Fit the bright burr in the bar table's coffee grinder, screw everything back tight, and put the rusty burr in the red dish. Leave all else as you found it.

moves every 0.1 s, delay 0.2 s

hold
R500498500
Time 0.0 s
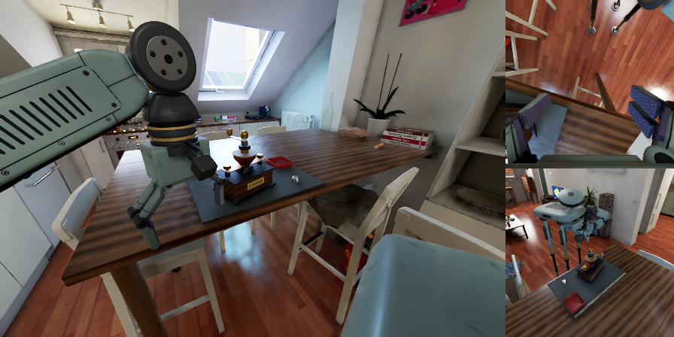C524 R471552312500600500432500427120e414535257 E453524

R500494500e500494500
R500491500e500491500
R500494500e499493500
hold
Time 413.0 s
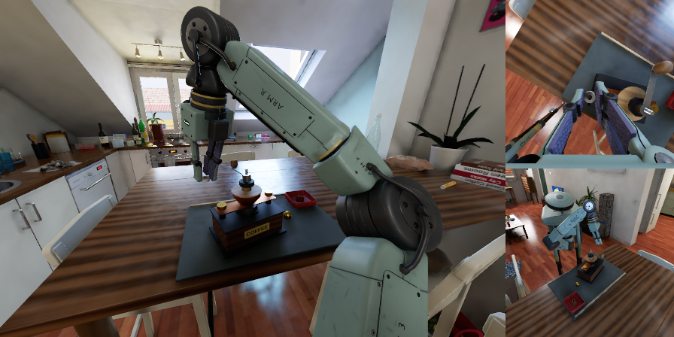C518 R474531344479595524570498571018e547535303 E513519

R538496522503500500500
R527503516501500499500
R515507509499500498500
R505506504e502500497
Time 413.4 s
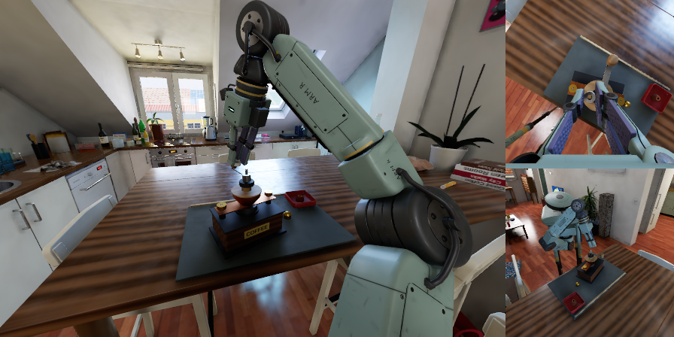C518 R491526354476593529571496571018e553537300 E513519

hold
hold
hold
hold
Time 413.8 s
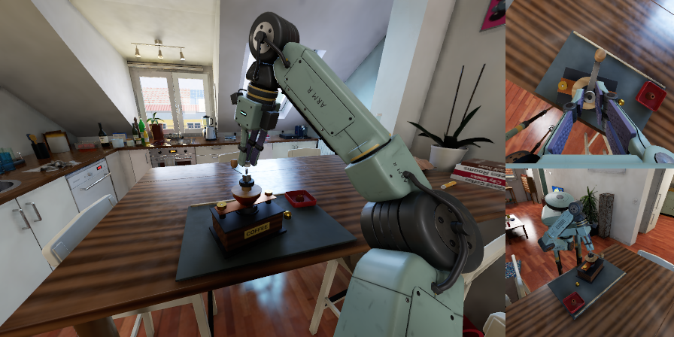C518 R495528356478593528570495571018e555538299 E513519

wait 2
R500501500
R499502500499500500500
R499503500
R500504500
R500504500
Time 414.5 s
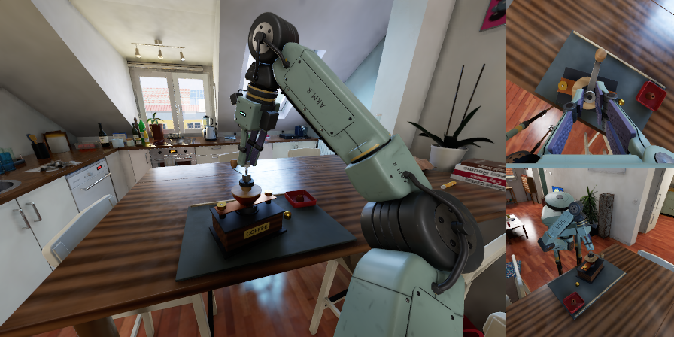C518 R495528356478594528570496571018e555538299 E513519

R500504500
hold
hold
hold
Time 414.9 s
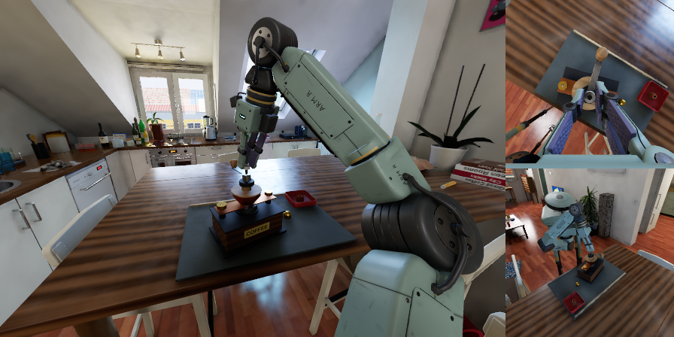C518 R495530356478594527570496571018e555539299 E513519

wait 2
R500502500499500499500
R500505501497500498500
R499506501496500498500e497496500
R499506501496500498500e498495498
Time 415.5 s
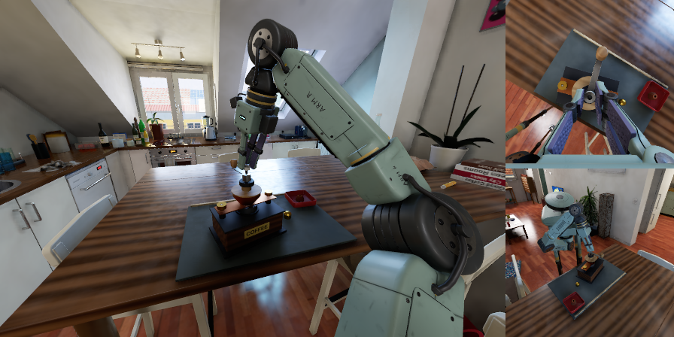C518 R495530356479594527570496571018e555539299 E513519

R500504500497500499500e498495498
R500504501497500499500e498497498
hold
R500501500
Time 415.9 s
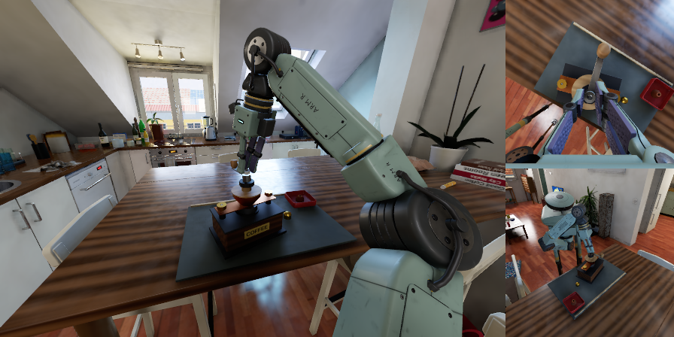C518 R495533356481596522570498571018e554537299 E513519

hold
hold
hold
R500500500500500500516
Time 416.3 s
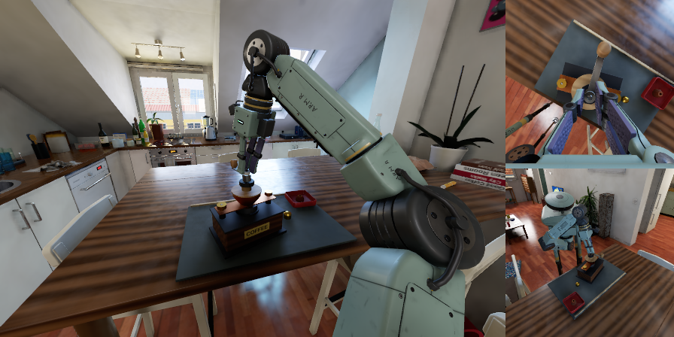C518 R495534357482596520570499571018e554537299 E513519

hold
hold
hold
hold
hold
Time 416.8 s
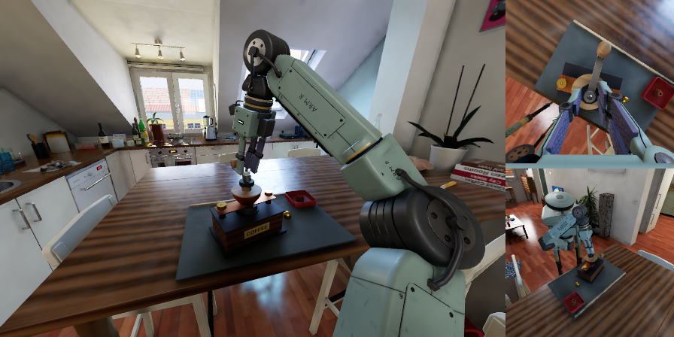C518 R495534357482596520570499571032e554537299 E513519

R500498500501500500500
R500493499503500501500
R502488500504500502500
R507485502504500502500
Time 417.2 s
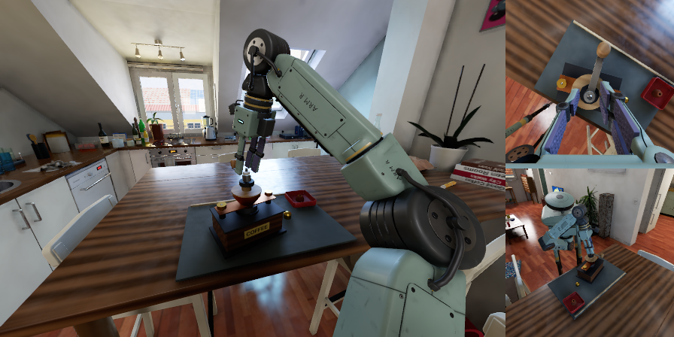C518 R495533357481596521570498571034e554537299 E513519

R516485507503500503500
R529488514503500504500
R540495519503500505506
R545502521504500506500
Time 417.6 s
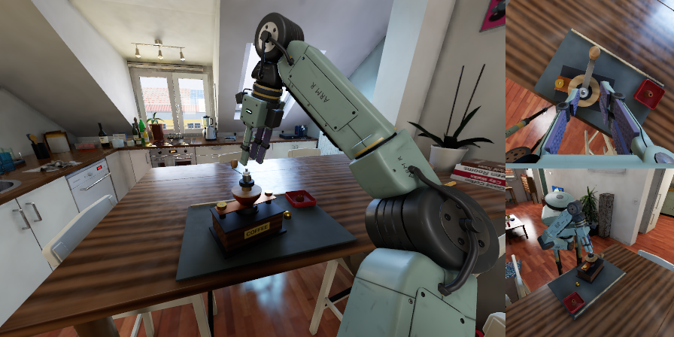C518 R500527358477594526570497571034e555535297 E513519

R546509522504500506500
R545514521504500506500
R538519518503500504500
R528522513503500503500
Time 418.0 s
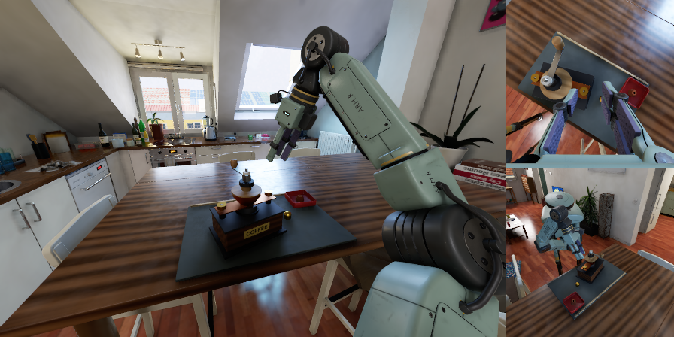C518 R519528368469590531570500571040e561541295 E513519

R516527508
R506534503e519519489
R501542500e521522485
R500548499
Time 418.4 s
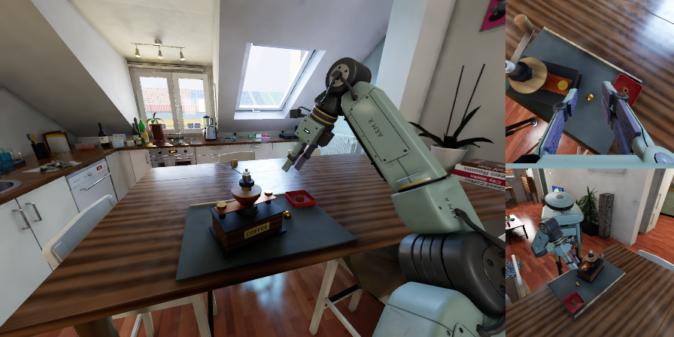C518 R529539372466588534570500571040e569550294 E513519

R500550500500500501500
R500547500
R500539500
R500526500
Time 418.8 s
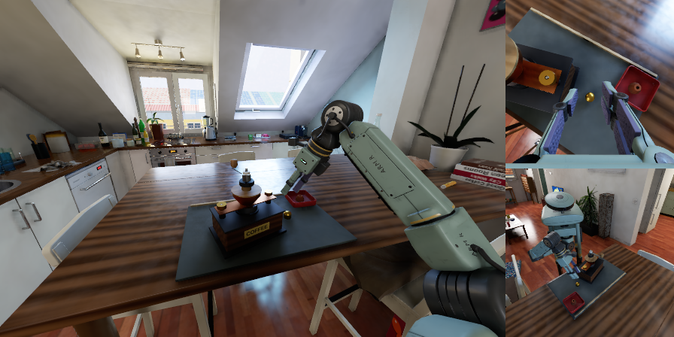C518 R529559372466587534570500571040e578562288 E513519

R500514500
R500506499
hold
hold
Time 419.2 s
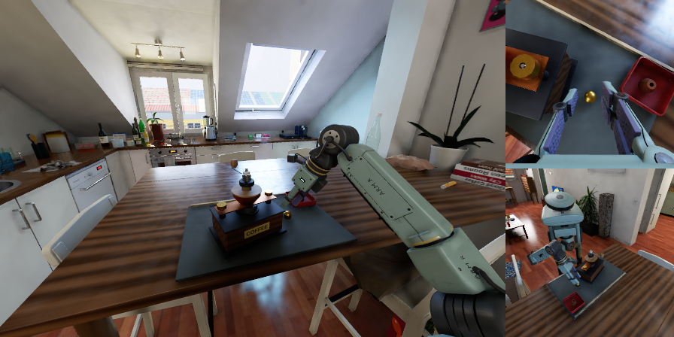C518 R529569372465587534570500571040e581570286 E513519

hold
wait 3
R501506501
R501513502
R501517502
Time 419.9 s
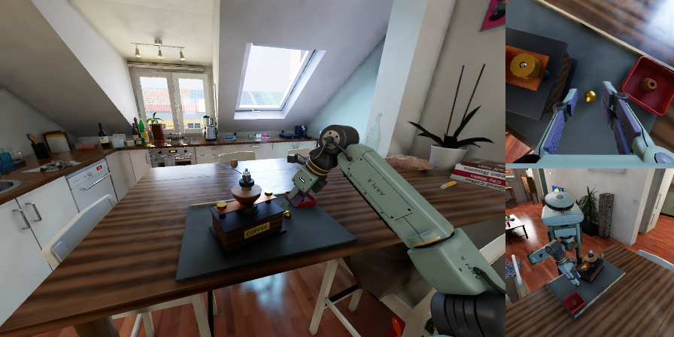C518 R529569372465587534570500571040e581570286 E513519

R500518501
R500515500
R500511500
R500506500
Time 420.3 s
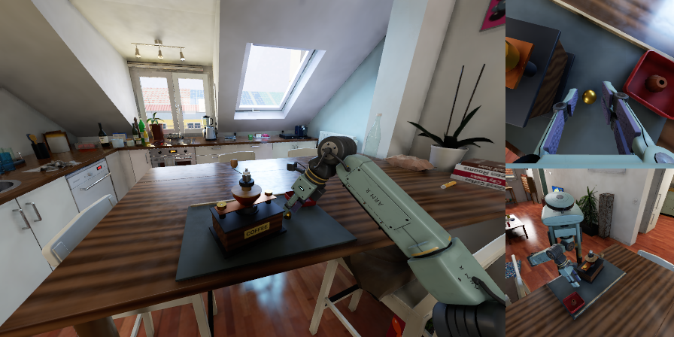C518 R530576373465587534570500571040e583574285 E513519

hold
hold
R500500500500500499475
hold
hold
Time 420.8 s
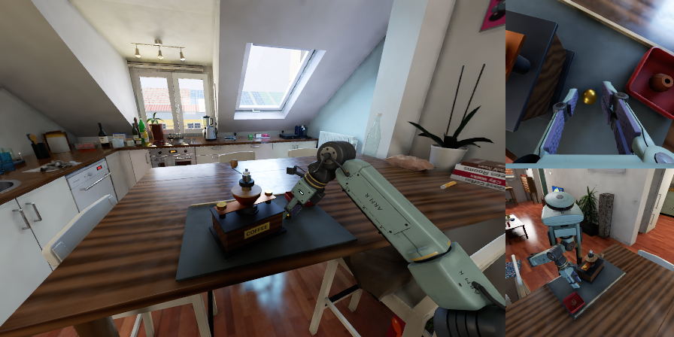C518 R530578373465587534570500571040e583576285 E513519

hold
hold
hold
hold
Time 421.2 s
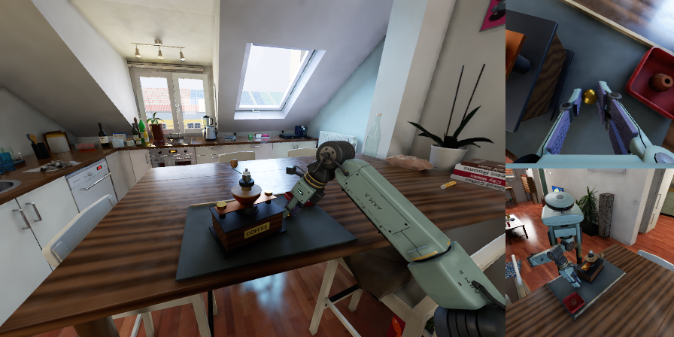C518 R530578373466588534570499571026e583576285 E513519

hold
hold
hold
hold
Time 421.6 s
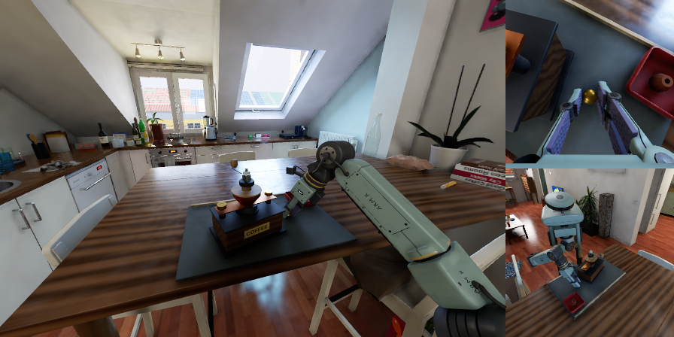C518 R530578373466588534570499571026e583576285 E513519

hold
R500494500
R500486500
R500472500
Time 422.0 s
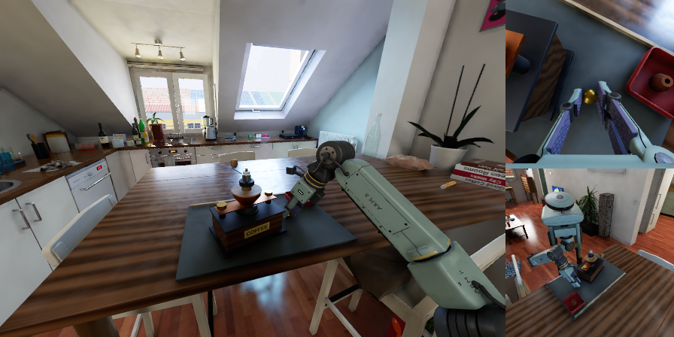C518 R530578373466588534570500571025e583576285 E513519

R499460500
R499451500
R499448500
R500447500
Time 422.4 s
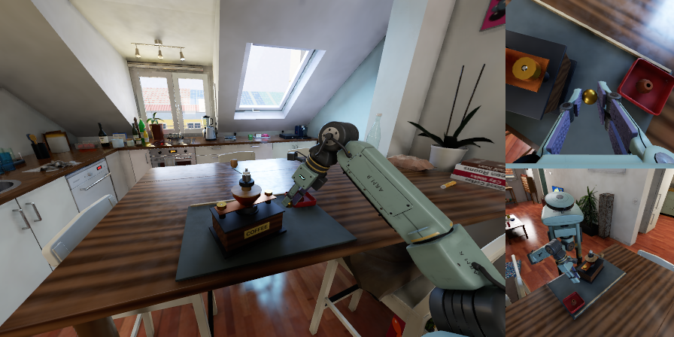C518 R530565373466588534570500571025e581568287 E513519

R500449500
R500450500
R498454499
R493461497
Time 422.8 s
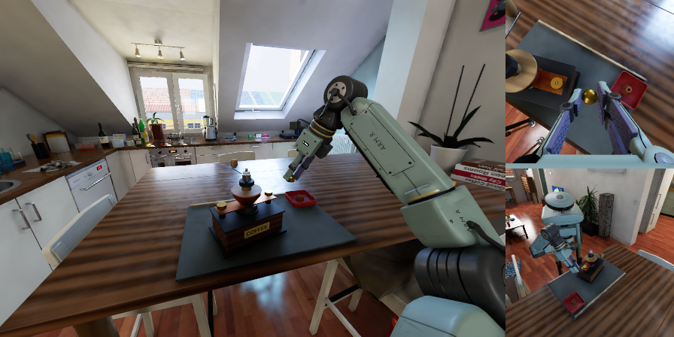C518 R530542373466588534570500571025e573553290 E513519

R485469493
R472477487
R462484481
R456491478e496495501
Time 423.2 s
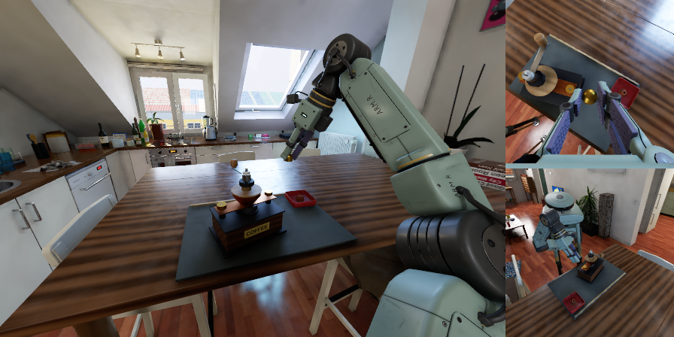C518 R525527371466588534570500571025e564541292 E513519

R455497478
R455503478
R460507480
R473508486
